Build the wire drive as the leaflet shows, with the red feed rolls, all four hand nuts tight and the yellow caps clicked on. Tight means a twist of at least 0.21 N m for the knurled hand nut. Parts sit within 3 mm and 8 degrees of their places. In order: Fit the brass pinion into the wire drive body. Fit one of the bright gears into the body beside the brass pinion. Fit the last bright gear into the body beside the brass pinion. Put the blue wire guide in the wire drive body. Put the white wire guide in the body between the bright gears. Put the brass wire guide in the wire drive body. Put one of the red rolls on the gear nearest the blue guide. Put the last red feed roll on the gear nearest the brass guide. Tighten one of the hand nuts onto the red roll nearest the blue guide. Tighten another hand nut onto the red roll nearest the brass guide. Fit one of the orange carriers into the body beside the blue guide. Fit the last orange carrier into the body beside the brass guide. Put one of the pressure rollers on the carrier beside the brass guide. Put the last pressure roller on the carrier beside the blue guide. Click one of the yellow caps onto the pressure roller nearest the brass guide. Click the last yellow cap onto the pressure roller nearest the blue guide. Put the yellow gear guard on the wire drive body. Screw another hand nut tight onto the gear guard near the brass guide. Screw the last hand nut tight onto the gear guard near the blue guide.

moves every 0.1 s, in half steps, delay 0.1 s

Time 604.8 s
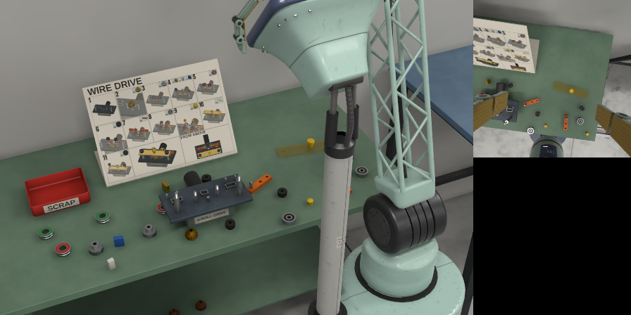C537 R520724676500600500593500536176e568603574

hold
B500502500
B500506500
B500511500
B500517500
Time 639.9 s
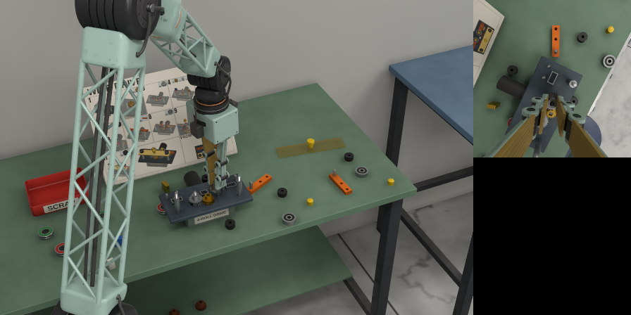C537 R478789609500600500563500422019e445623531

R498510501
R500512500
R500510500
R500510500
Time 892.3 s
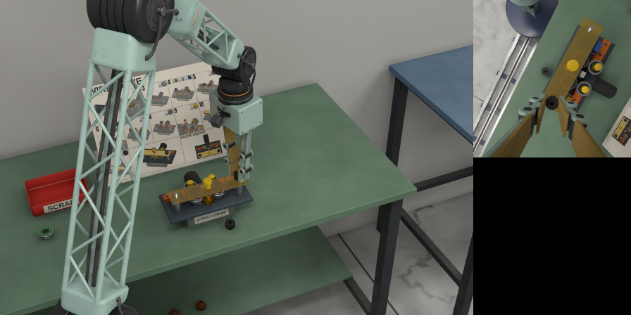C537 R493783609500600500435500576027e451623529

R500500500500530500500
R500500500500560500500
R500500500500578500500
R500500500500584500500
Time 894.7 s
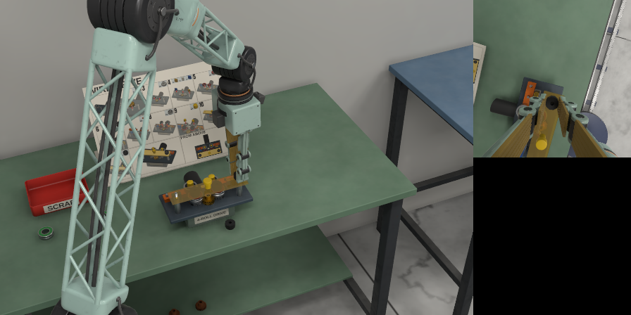C537 R493783609500600500540500408027e451623529

R500500500500584500500
R500500500500582500500
R500500500500582500500
R500500500500584500500
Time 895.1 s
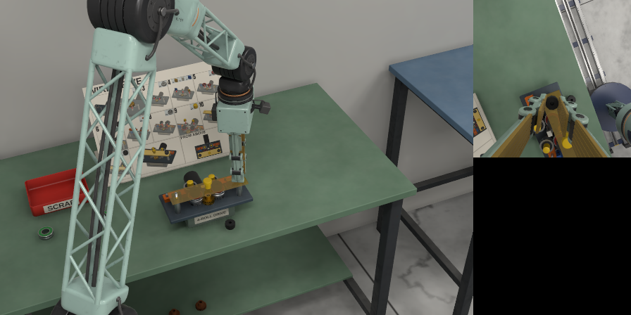C537 R493783609500600500478500402027e451623529

R500500500500582500500
R500500500500582500500
R500500500500584500500
R500500500500584500500
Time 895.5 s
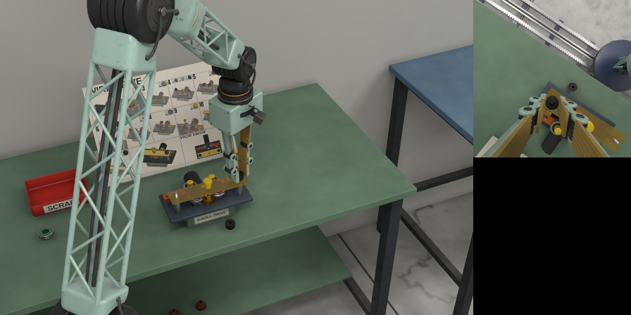C537 R493783609500600500425500434027e451623529

R500500500500582500500
R500500500500582500500
R500500500500582500500
R500500500500580500500
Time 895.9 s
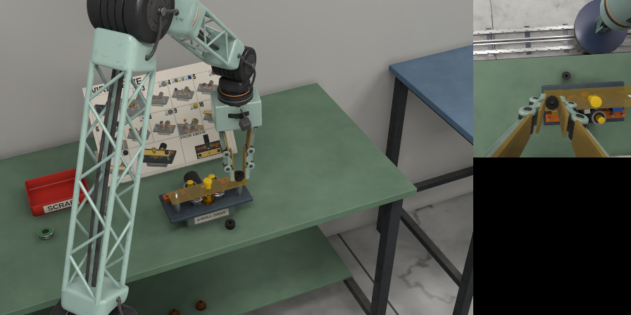C537 R493783609500600500400500491027e451623529

R500500500500554500500
R500500500500522500500
hold
hold
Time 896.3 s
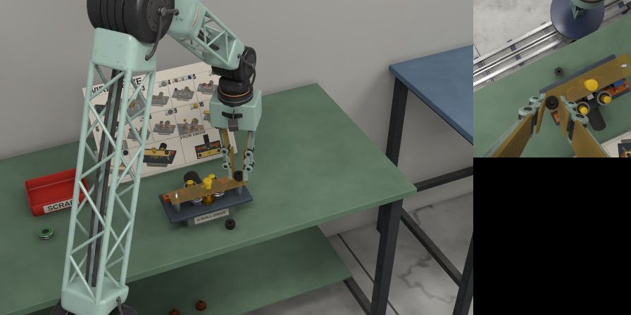C537 R493783609500600500403500523027e451623529

R500500500500500500514
R500500500500500500509
hold
hold
R500500500500496500500
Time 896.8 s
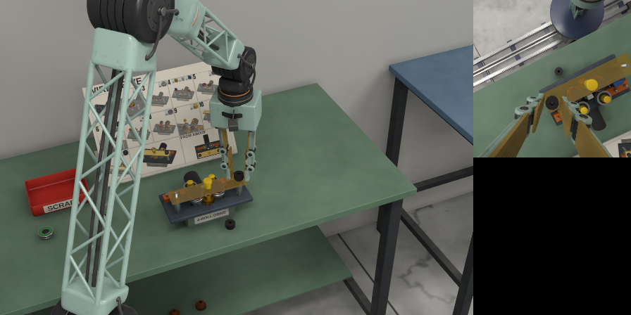C537 R493783609500600500403500523036e451623529

R500500500500470500500
R500500500500440500500
R500500500500422500500
R500500500500416500500
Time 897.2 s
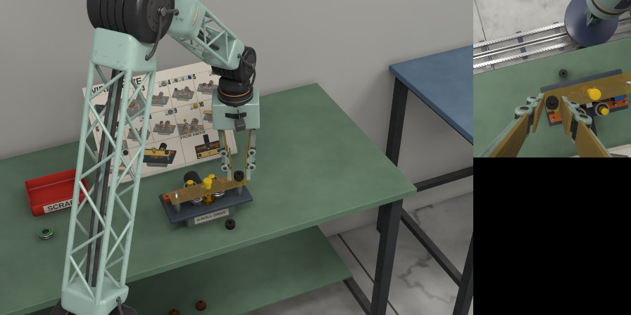C537 R493783609500600500400500493036e451623529

R500500500500416500500
R500500500500418500500
R500500500500418500500
R500500500500416500500
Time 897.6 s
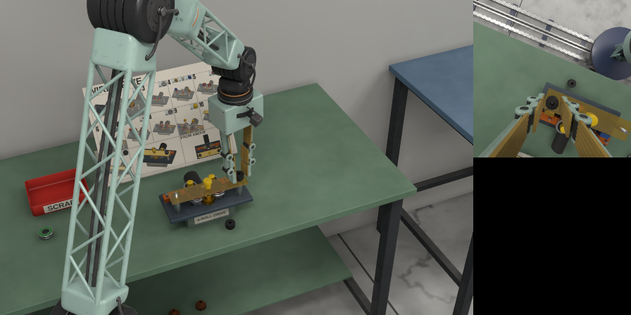C537 R493783609500600500424500436036e451623529

R500500500500418500500
R500500500500418500500
R500500500500418500500
R500500500500418500500
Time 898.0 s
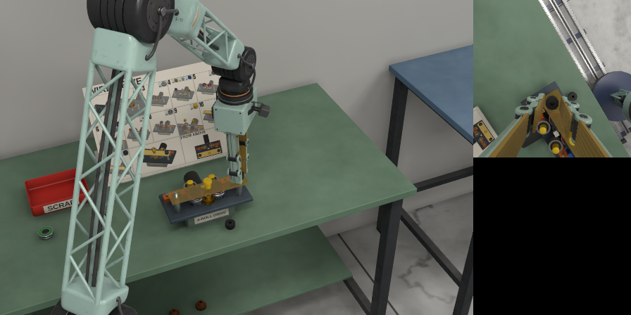C537 R493783609500600500476500403036e451623529

R500500500500418500500
R500500500500418500500
R500500500500418500500
R500500500500418500500
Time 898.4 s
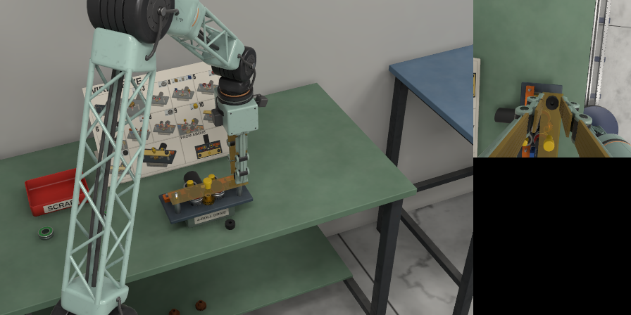C537 R493783609500600500538500407036e451623529

R500500500500416500500
R500500500499418498500
R500500500499418498500
R500500500500418500500
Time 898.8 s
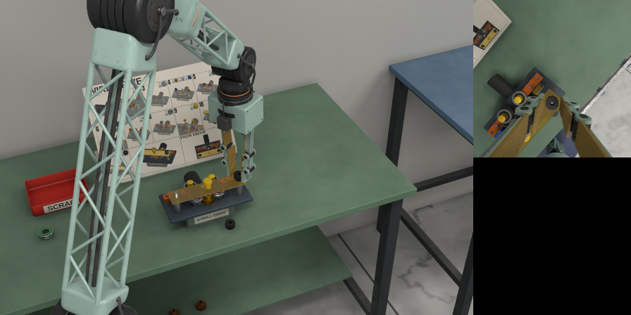C537 R493783609500600500585500447036e451623529

R500500500500416500500
R500500500500418500500
R500500500500418500500
R502500499500416500500
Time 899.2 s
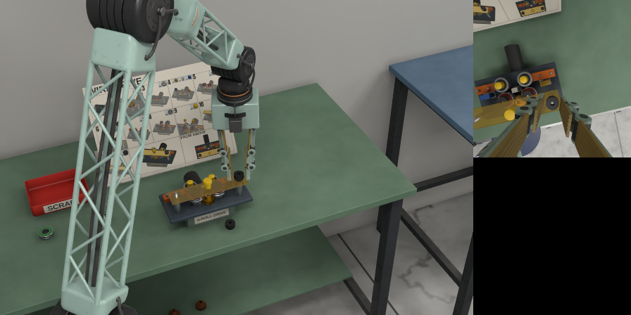C537 R493783609500600500600500507036e451623529

R500500500500416500500
R500500500500418500500
R500500500500418500500
R500500500500418500500
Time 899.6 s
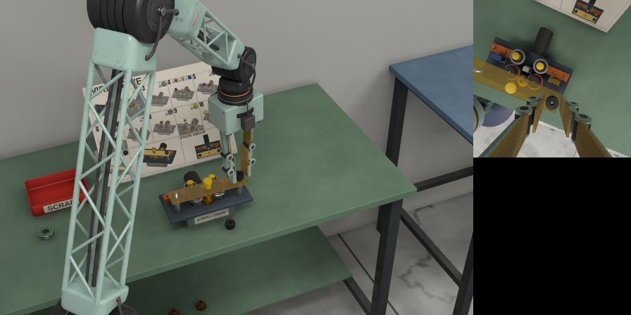C537 R493783609500600500576500565036e451623529

R500500500500418500500
R500500500500418500500
R500500500500418500500
R500500500499418498500
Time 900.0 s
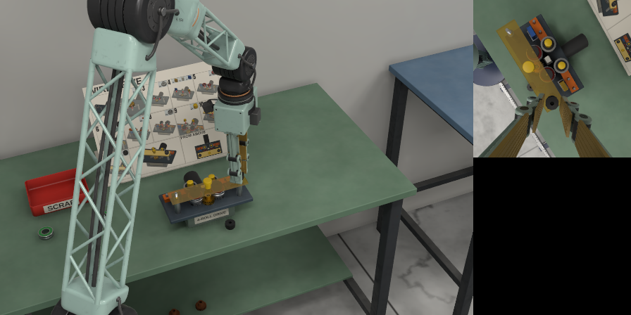C537 R493783609500600500524500597036e451623529

R500500500499416498500
R500500500500416500500
R500500500500418500500
R500500500500420500500
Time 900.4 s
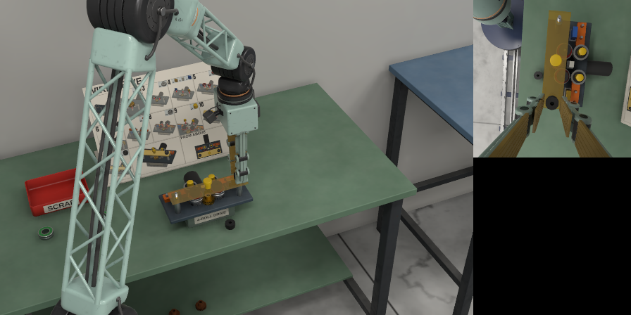C537 R493783609500600500462500592036e451623529

R500500500500446500500
R500500500500478500500
hold
R500500500500502500464
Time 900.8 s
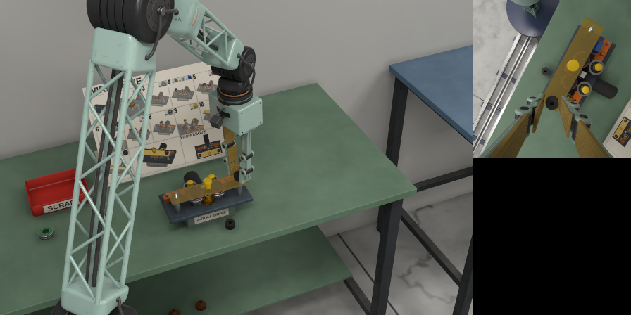C537 R493783609500600500434500575036e451623529

hold
hold
hold
hold
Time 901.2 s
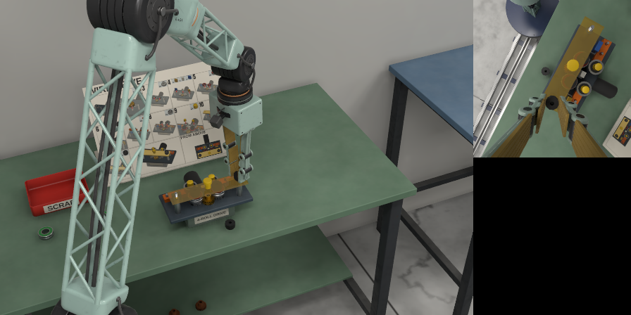C537 R493783609500600500435500576027e451623529

hold
R500500500500502500500
R500500500500526500500
R500500500500558500500
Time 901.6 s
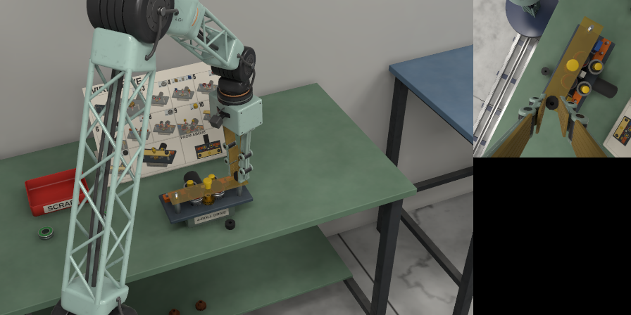C537 R493783609500600500437500577027e451623529

R500500500500578500500
R500500500500582500500
R500500500500580500500
R500500500500580500500
